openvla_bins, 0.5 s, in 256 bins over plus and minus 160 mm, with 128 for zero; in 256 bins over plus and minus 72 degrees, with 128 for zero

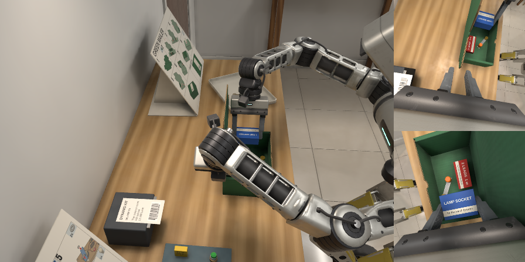R 160 10 1123, 0 93 38, -99 -5 12, 69. L 60 97 893, 9 32 94, 99 6 -11, 26. Base. Camera 1688, -3 -76 -64

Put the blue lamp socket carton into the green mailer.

129 167 159 128 128 128 157 128 128 128 128 128 128 61 128 128 128
